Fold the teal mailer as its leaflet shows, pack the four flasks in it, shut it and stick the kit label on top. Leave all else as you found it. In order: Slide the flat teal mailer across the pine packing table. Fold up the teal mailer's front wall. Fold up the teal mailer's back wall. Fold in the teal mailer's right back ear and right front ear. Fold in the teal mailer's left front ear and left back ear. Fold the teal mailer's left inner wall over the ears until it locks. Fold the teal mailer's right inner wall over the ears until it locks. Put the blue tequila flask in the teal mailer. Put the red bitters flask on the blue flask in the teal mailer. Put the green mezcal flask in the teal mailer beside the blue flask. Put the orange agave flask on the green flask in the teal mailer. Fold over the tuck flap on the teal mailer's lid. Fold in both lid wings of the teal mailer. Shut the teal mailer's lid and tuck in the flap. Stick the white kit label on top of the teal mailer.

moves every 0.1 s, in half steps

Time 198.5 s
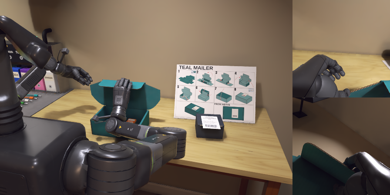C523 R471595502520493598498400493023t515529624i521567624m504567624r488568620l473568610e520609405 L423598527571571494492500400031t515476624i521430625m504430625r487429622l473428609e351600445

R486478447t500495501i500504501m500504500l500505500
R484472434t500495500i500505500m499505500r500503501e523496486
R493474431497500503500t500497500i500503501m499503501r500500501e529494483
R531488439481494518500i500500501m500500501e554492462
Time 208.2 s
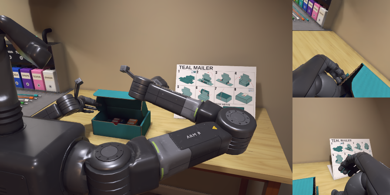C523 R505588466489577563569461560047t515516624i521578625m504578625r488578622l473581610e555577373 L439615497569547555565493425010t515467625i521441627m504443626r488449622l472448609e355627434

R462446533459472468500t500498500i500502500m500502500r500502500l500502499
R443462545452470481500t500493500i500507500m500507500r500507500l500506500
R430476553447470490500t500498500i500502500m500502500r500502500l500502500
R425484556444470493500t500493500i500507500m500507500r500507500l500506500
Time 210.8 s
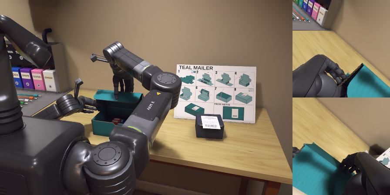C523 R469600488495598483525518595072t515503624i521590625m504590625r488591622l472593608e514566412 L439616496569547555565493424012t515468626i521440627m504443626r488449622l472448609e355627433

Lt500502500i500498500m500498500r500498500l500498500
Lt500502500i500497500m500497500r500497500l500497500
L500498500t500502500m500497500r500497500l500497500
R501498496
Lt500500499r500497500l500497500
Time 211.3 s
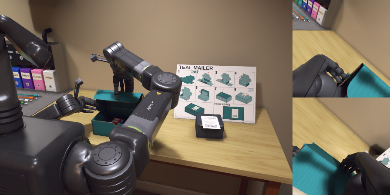C523 R469600487495598483525518595073t515503624i521590625m504590625r488591622l472593608e514566412 L439616497569547555565493424016t515470626i521438627m504440626r488446622l472445609e355627433

Lt500501499i500498499m500497500r500492499l500490500
Lt500500499i500499499r500492499
L497498497t500501500i500498499m500496500r500492500
Lt500502500i500497500m500496500r500494500l500495500
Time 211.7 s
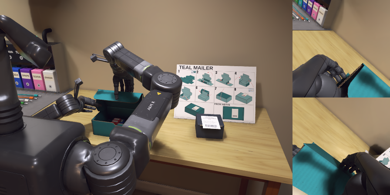C523 R469600487495598483525518595073t515503624i521590625m504590625r488591622l472593608e514566412 L439616497569547555565493424019t515471625i521436626m504437626r488437622l472435609e355627433

L496498499t500503500i500496500m500495500r500494500l500495500
Lt500504500i500496500m500496500r500495500l500494500
R501502496506500497500t500501500i500499500l500499501 L494494492
R504508490517502494500 L491492478t500503500i500497500m500497500r500497500l500496500
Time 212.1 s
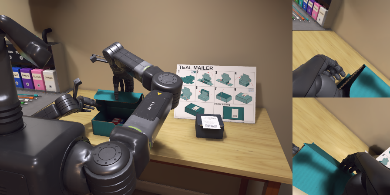C523 R469601487497599486525515596072t515503624i521590625m504590625r488591622l472593608e515566411 L438615496569547555565493424027t515474625i521432626m504432626r488431622l472429609e354627433

R506514484525504493500t500504500i500498500m500499500r500498500l500498501 L481484456e481498497
R506516481528502493500t500508501i499496501m500498500r500494500l500495501 L473474429e473498494
R504516484528502493500 L452472437503504503500e450492487
R502516489528502493500t499507500i499495500m500497500r500495500l500496500 L426482481509508508500e410482471
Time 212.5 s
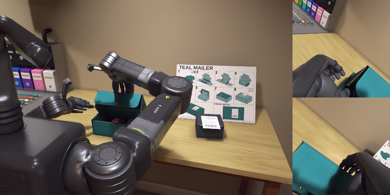C523 R470604485502600506527494596066t516508625i521589626m504589625r488587622l473587609e522568408 L430611485570547554564495423031t515476625i521430626m504430626r488430622l472427609e348627431

R501516490528500493500r500500499 L405494521515512511500e382470457
R500518492527500492500 L397498533518512513500e373458446
R500518492527500492500t499505500i500496500m500497500r500499500l500498500 L398498531518514513500e380448439
R500516492528500493500t499506500i500495500m500496500 L401494531518514513500e389438434
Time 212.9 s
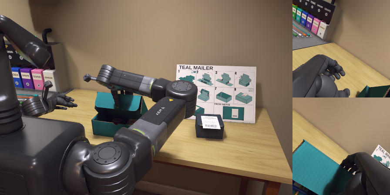C523 R470607485507596525526474593061t516511625i521587625m504587625r488586621l473584609e526570406 L409611492570547553556510418031t515476625i521430626m504430626r488430622l472427609e323619421

R502518491528500493500i500495500l500497500 L420496525513510509500e417446446
R502520491528500493500t500505500i500495500m500496500e511514494 L461496510
R502520491528500490500t500505500i500495500r500499500l499498500
R502520491528500490500t500505500i500495500m500496500l499498500 L503498500501500501500
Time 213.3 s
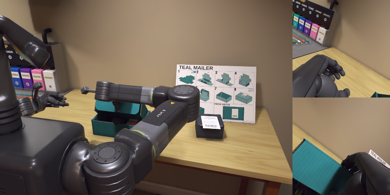C523 R470610484513589544523454586056t516513625i521584625m504584626r488585622l473582609e529573404 L401611494571547553553515416031t515476625i521430626m504430626r488430622l472427609e312612414

R501520493528502493500t500505500i500495500
R501520493528502493500t499505499i500495499m500496499r500499500l500498500
R501516493522500493500
R501510496t500506499i500495500m500496500l500498500
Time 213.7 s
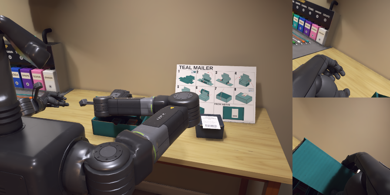C523 R469612483516580558522440577052t516515624i521582625m504582625r488584622l472580609e529579404 L401611494570547553553516416031t515476625i521430626m504430626r488430622l472427609e312612414

hold
Rr500499500l500498500
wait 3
Rr500499500 L503498497
hold
L504496496
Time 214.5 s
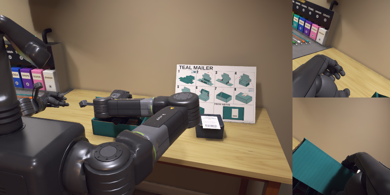C523 R469613483517579559521439576051t516515624i521581625m504581626r488582622l472578609e529579405 L401611494570547553553516416031t515476625i521430626m504430626r488430622l472427609e312612414

Rr500499500 L503496497
hold
Rt500504500
Rt500505500r500499500
R503512494504500498500
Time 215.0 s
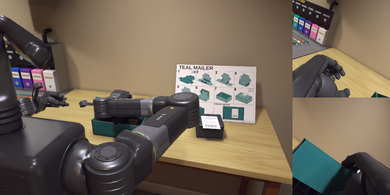C523 R469613483517579559521439576051t516515624i521581625m504581626r488582622l472578609e529579405 L401611494570547553553516416031t515476625i521430626m504430626r488430622l472427609e312612414

R501524487508500497500
R501530484508500497500e500518500
R501528484r500499500e500514500
R501526487493500502500e500508500
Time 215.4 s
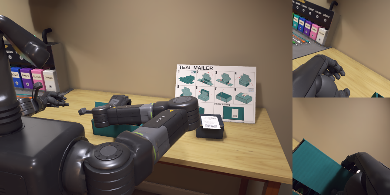C523 R469617480518575563520434573050t516516624i521581625m504581625r488581622l472578609e529582404 L401611494570547553553516416031t515476625i521430626m504430626r488430622l472427609e312612414

R502524489483500506500e501502499
R502518491476502508500
R503516494475502507500r500499500
R505510494479500505500
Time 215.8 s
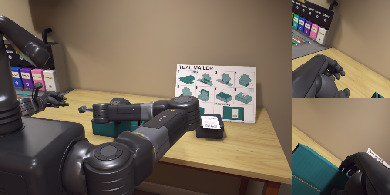C523 R468621478514585551523447582045t516520624i521579625m504580625r488580622l472578609e529582404 L401611494570547553553516416031t515476625i521430626m504430626r488430622l472427609e312612414

R508504491483500504500t500504500i500495500m500496500l500499500
R509502490483500504500t499501500i500497500m500497500l500501500
R508500488485500505500t499496500i500499500m500499500l500503500
R506498487486500503500t499489500i500505500m500504500r500504500l500507500
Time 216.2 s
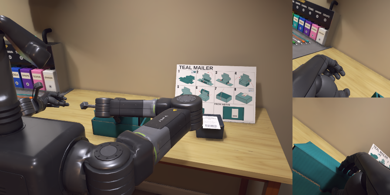C523 R469622476511590542524457587045t515519624i521579625m504580626r488580622l472579609e531581403 L401611494570547553553516416031t515476625i521430626m504430626r488430622l472427609e312612414

R506498487486502503500t500494500i500501500m500499500r499500500l500503500
R508500488486502503500t500492500i499505500m500504499r500505500l500506500
R508502488489500503500t500497500i499502500m500501499r500502500l500503500
R504510487t500492500i499508499m500506499r500508500l501505500
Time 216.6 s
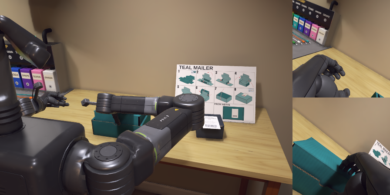C523 R470622474510593534524464590060t515511624i521585625m504586625r488584622l472586609e532580402 L401611494570547553553516416031t515476625i521430626m504430626r488430622l472427609e312612414

R501522487t500497500i499503500m500501500r500502500l500502500e500506500
R499530486503502500500t500493500i499507500m500506500r500506500l500503500
R499530486504502498500t500497500i500503500m500502500r500502500l500501500
R498528487504500498500t500493500i500508499m499507500r500507500l500505498
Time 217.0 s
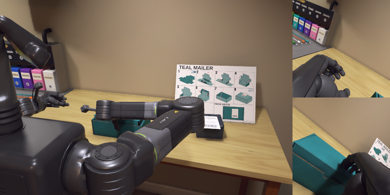C523 R470627471511593536525462589072t515505624i520592625m505592625r487589622l473589609e532582402 L401611494570547553553516416031t515476625i521430626m504430626r488430622l472427609e312612414

R500528492506500500500t500497500i501504499m499503500r500503500
R500528492506500500500t500495500i500506500m499505501r500505500l499507498
R500526494i500500501l500502499
R501516496503500500500t500497500
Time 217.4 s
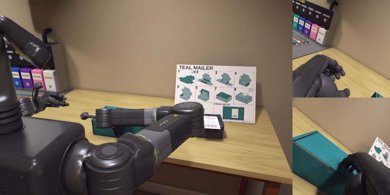C523 R469633470511591539524460588083t515500624i521597625m504598625r487595622l472595607e532586402 L401611494570547553553516416031t515476625i521430626m504430626r488430622l472427609e312612414

Ri500497500l500501500
R501502499m500499500
R501498499i501498500m500498500
R507480495499500504500i501498500m500497500e508484494
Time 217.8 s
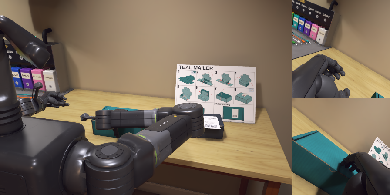C523 R469633470511591540524459588084t515499624i521596625m504598625r487595622l472596607e532587402 L401611494570547553553516416031t515476625i521430626m504430626r488430622l472427609e312612414

R514458491500498506500i500498501e519472485
R528440490502498507500e534468472
R543436488e539468463
R560432487e546464453
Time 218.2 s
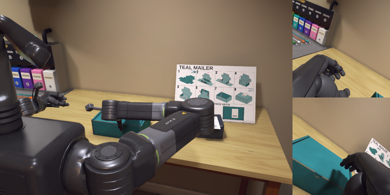C523 R476621468507591540525460588081t515499624i521594626m504596625r487595622l472596607e538581397 L401611494570547553553516416031t515476625i521430626m504430626r488430622l472427609e312612414

R570432488i500501500e554462441
R577438487498494496500e555468431
R581448482495488490500e556472421
R581464477494478483500e550478416
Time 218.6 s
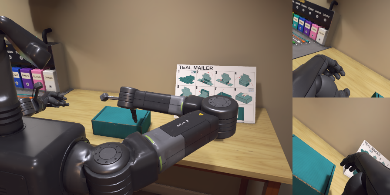C523 R490611466508592539520460590082t515499624i521595626m504596625r487595622l472596607e549574383 L401611494570547553553516416031t515476625i521430626m504430626r488430622l472427609e312612414

R582478472492470476500e551484406
R584490468489462471500e543490406
R584496468489460468500e536496408
R584498468487458467500e527496414
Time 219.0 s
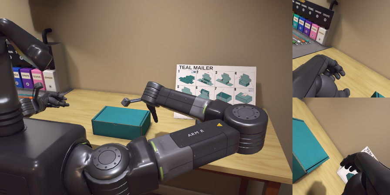C523 R507608460517592535490466593082t515499624i521595626m504596625r487595622l472596607e558572364 L401611494570547553553516416031t515476625i521430626m504430626r488430622l472427609e312613414

R578498471489460468500e522496423
R551500479492474479500e512500451
Re505502483
R501500499500498497500
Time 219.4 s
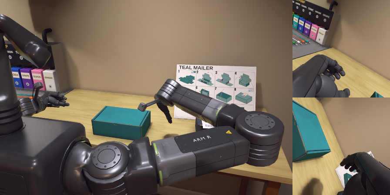C523 R518608456524591534468474591082t515499624i521595626m504596625r487595622l472596607e561571353 L401611494570547553553516416031t515476625i521430626m504430626r488430622l472427609e312611414

hold
hold
R548506492516512509500t500505500i500496500m500495500r500496500l500496502
R597514486533524517500t500508500i500491500m500492500r500494499l500493502
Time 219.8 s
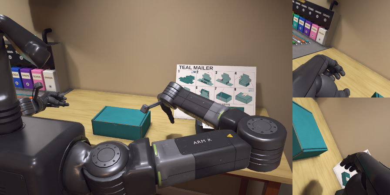C523 R524609456523589540474466590077t515501624i521593626m504593625r487593622l472594607e561573350 L401611494570547553553516416031t515476625i521430626m504430626r488430622l472427609e312611414

R624520478542530522500t500512500i500490500m500488500r500489500l500489502
R619516479542530522500t500512500i500490500m500488500r500489500l500489501
R614518482541530521500t500511500i500490500m500488500r500488500l500487500
R606516485538526518500t500510500i500490500m500488500r500488500l500488500
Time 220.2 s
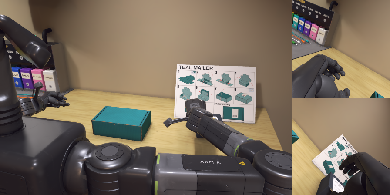C523 R546612453520579558497442581053t515513624i521581626m504580625r487581622l473581609e562581331 L402611494570547553553516416031t515476625i521430626m504430626r488430622l472427609e312611414

R601516487536524517500t500510500i500488500m500490500r500489500l500495500
R600516488535526518500i500494500m500495500r500495500l500496500
R583514489532522516500t500503500i500495500m500497500r500497500
R542504495519512509500t500499500
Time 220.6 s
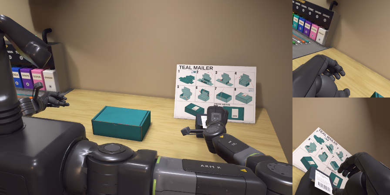C523 R568616451523565572518424563033t515522624i521571626m504571625r487571622l473573609e561583325 L401611494570547553553516416031t515476625i521430626m504430626r488430622l472427609e312611414

Rt500504499i500495499m500497500
Rt500502500i500500499m500499500
R497496500
R499500499501500499500i500501500r500498500l500499500
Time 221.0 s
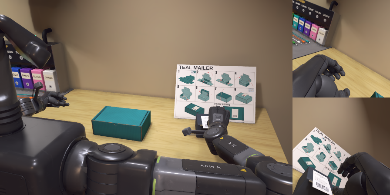C523 R568616451523564573519424561030t515524624i521570625m504569625r488571622l473572609e561583325 L401611494570547553553516416031t515476625i521430626m504430626r488430622l472427609e312611414

R502518504510500495500t500502500i500499500m500499500
R502542510522498493500t500501500i500500501r500499500
R501560514531496490500t500503500i501500500r500499500l500498500
R499570516535496489500t501508498i500497499m500498499r500499500
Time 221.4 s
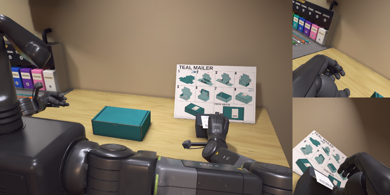C523 R569624453525550583514414548028t515526624i521569625m504568625r488569622l473571609e562587330 L401611494570547553553516416031t515476625i521430626m504430626r488430622l472427609e312611414

R499568518536496490500t500504500i500495500m500496500r500496500l500496500
R500544527525496493500t500504499i500497500m500499500e496540561
R506516535t499498501i500500501m500499501
R510496539t500502500i500496500m500496500r500496500l500496500
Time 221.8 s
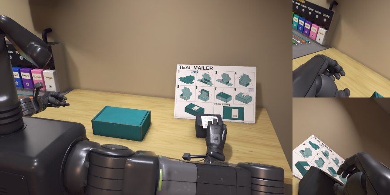C523 R570632459525537589510407536021t515530624i521566625m504566626r488565622l473568609e561595342 L402611494570547553553516416031t515476625i521430626m504430626r488430622l472427609e312612414

R509498535i500498500m500499500r500495500l500495500
R504498520t501510497i500494498m500497498r500495500l500494500
Rt500503500i500496500m500495500r500496500
Rm500496500r500494500l500495500
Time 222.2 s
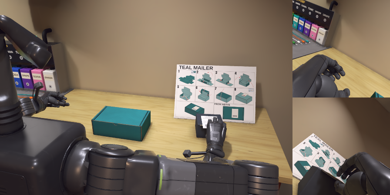C523 R571632463525537589510407536010t516536623i521560625m504561625r488559622l473561609e561597346 L401611494570547553553516416031t515476625i521430626m504430626r488430622l472427609e312612414

Rt499498502i500498501m500497501l500495500
Rt499501501i500495500m500495500r500494500l500495500
Rt500503500i500495500r500495500l500495500
Rt500505500i500495500m500495500l500496500
